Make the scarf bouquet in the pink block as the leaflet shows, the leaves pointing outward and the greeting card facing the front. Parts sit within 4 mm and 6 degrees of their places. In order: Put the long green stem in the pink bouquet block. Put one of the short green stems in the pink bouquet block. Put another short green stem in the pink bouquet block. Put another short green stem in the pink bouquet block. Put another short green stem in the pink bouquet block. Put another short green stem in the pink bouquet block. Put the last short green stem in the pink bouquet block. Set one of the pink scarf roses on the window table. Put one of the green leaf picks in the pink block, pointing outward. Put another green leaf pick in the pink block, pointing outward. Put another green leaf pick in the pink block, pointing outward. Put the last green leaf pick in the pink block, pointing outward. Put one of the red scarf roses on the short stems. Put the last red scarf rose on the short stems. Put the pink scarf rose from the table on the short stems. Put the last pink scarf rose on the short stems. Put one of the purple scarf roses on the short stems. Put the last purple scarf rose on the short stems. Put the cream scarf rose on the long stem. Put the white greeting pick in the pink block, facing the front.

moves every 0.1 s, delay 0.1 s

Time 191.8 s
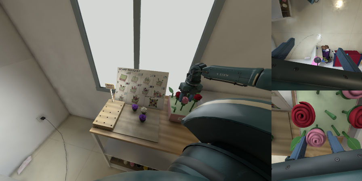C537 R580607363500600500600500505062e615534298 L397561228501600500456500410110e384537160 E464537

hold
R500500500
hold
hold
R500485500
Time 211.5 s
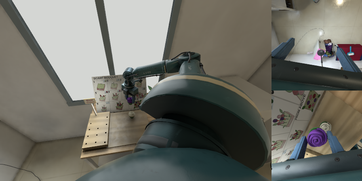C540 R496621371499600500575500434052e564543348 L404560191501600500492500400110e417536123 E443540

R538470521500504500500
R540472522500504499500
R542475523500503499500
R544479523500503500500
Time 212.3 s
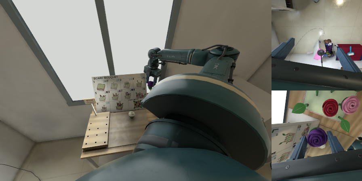C540 R533602392499600500567500426052e582535335 L404560191501600500492500400110e417536123 E443540

R546501524500503499500
R539511521500502500500
R529520516501502500500
R516523509
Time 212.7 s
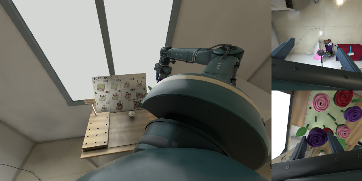C540 R550607401499600499564500423052e582535335 L404560191501600500492500400110e417536123 E443540

R506521503
R500512501
R499504500
R500500500
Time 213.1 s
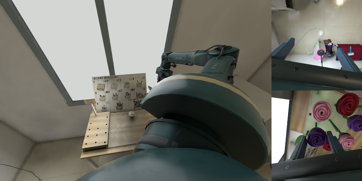C540 R552613402500600500564500423052e581535336 L404560191501600500492500400110e417536123 E443540

hold
R500500500
R498504500
R497509501
R498511501
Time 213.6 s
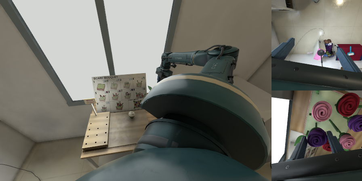C540 R551614402500600500564500423052e580535337 L404560191501600500492500400110e417536123 E443540

R499510500
R500510500
R500511500
R500511500
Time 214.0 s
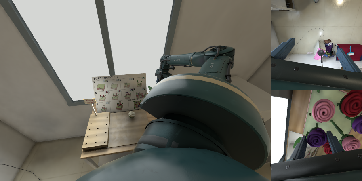C540 R551619402500600500564500423052e579536338 L404560191501600500492500400110e417536123 E443540

R500508500
R500504500
hold
hold
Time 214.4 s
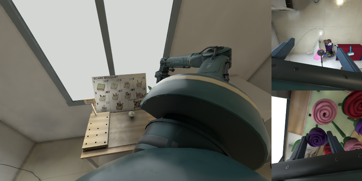C540 R551621402500600500564500423052e578536339 L404561191501600500492500400110e417536123 E443540

R500502500500500500511
hold
hold
hold
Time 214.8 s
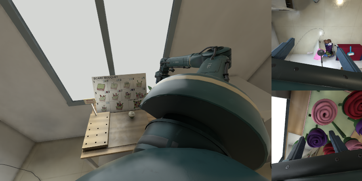C540 R551622402500600500564500423063e578536339 L404560191501600500492500400110e417536123 E443540

hold
hold
R499484500
R497470498500499500508
R485471488500495500500e510497491
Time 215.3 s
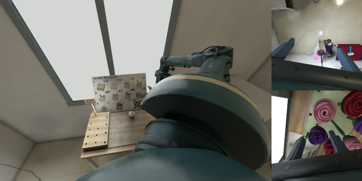C540 R551615402500600500565500424065e580535337 L404560191501600500492500400110e417536123 E443540

R470480478500491500500e507499494
R464492474500486499500e504499496
R463502473499483500500
R463507473499481500500
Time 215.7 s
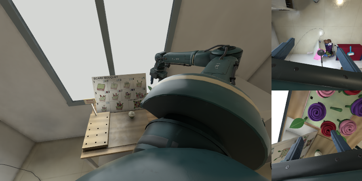C540 R534611390500600500581500441071e582535335 L404561191501600500492500400110e417536123 E443540

R464509473500481500500
R464511473500481500500
R464512473500481500500
R464513474499482500500
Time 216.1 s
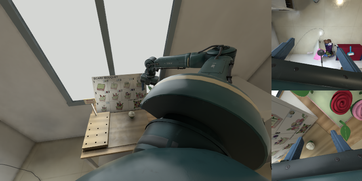C540 R520615379500600501593500464071e579536338 L404560191501600500492500400110e417536123 E443540

R465515474499482500500
R466517475500481501500
R467520475500481501500
R469524477500481500500
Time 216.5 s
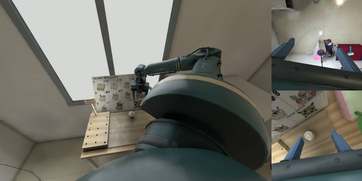C540 R505623368500600500600500492071e571540344 L404560191501600500492500400110e417536123 E443540

R471528479500482500500
R477533484500486500500
R484536489500491500500
R492531494500495500500
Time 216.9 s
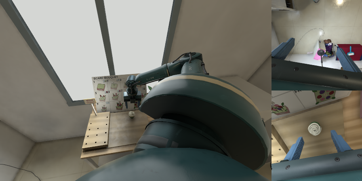C540 R494637360500600500599500513071e560547350 L404560191501600500492500400110e417536123 E443540

R498523498
R500513499
hold
hold
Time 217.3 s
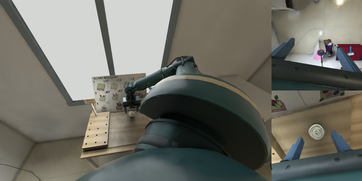C540 R494644360500600500599500515071e557549351 L404560191501600500492500400110e417536123 E443540

hold
R500511501
R500521501e491505503
R500523500
R499518501
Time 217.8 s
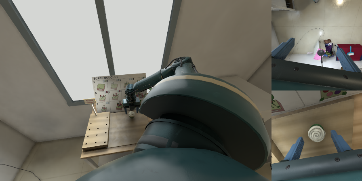C540 R494649360500600500599500515071e554551352 L404560191501600500492500400110e417536123 E443540

R501511500
hold
hold
R500500500500500500460
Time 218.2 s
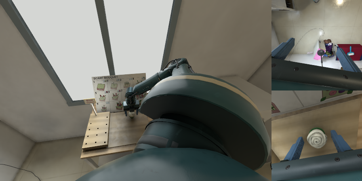C540 R494653360500600500599500515071e553553352 L404560191501600500492500400110e417536123 E443540

R500500500500500500460
R500500500500500500460
R500500500500500500460
R500500500500500500490
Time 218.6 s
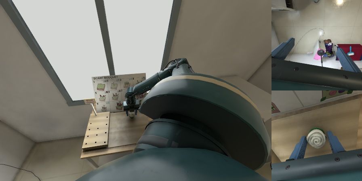C540 R494653360500600500599500515053e553553352 L404560191501600500492500400110e417536123 E443540

R500500500500500500490
R500500500500500500490
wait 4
R501485500
R503469501500501500500
R510460505500503500500
R518457508500505500500
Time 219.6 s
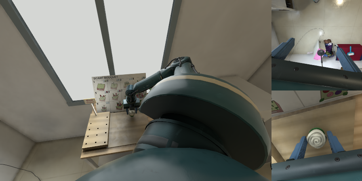C540 R495644360500600500599500514053e559548350 L404560191501600500492500400110e417536123 E443540

R525458511500507500500
R531462514500509500500
R536465517499509500500
R539468518499509500500
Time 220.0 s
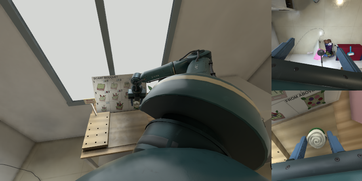C540 R507626366500600500600500502053e573538342 L404560191501600500492500400110e417536123 E443540

R540471519500509500500
R541473519500509500500e524490478
R542474519500509500500
R542475519500509500500
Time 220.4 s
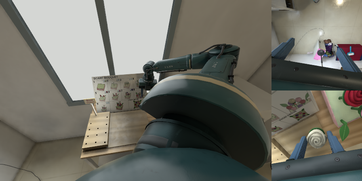C540 R527612375499600500599501487053e585533332 L404560191501600500492500400110e417536123 E443540

R542475519500509499500
R542475520500509499500
R543478520500509500500e510499487
R544482520500509500500
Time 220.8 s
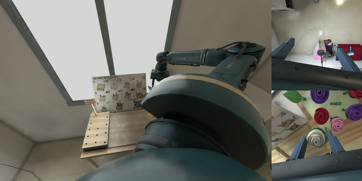C540 R544602383500600500597500475053e590530325 L404560191501600500492500400110e417536123 E443540

R541491518500506500500
R534502515500503499500
R520512510
R507518504
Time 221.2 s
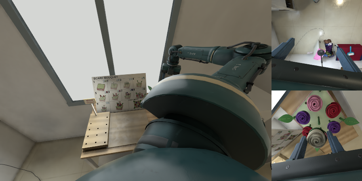C540 R560600390500600500594500467053e591530324 L404560191501600500492500400110e417536123 E443540

R501512501
hold
hold
R499504499
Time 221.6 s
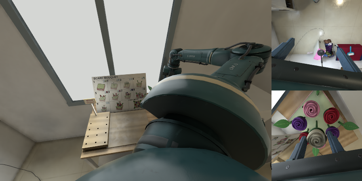C540 R561604391500600500594500467053e591530324 L404560191501600500492500400110e417536123 E443540

R499508499
R499509500
R500510500
R500511500
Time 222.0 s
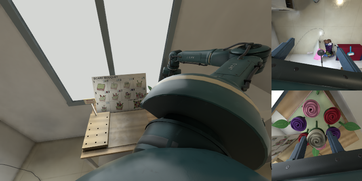C540 R561608391500600500594500467053e590531325 L404560191501600500492500400110e417536123 E443540

R500511500
R500510500
R500508500
R500504500
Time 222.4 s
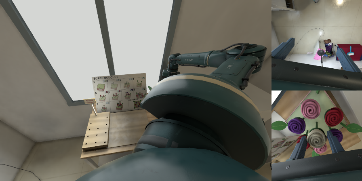C540 R561612391500600500594500467053e589531326 L404560191501600500492500400110e417536123 E443540

hold
hold
R500502500500500500511
hold
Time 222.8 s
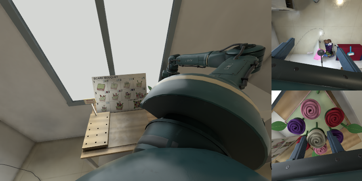C540 R561613391500600500594500467054e590531326 L404561191501600500492500400110e417536123 E443540

hold
hold
hold
hold
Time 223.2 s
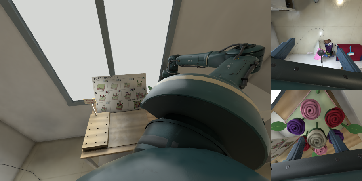C540 R561613391500600500594500467064e589531326 L404560191501600500492500400110e417536123 E443540

hold
R500486500e504502495
R496473498500500500460
R479475494500497500500
R461484490500493500500
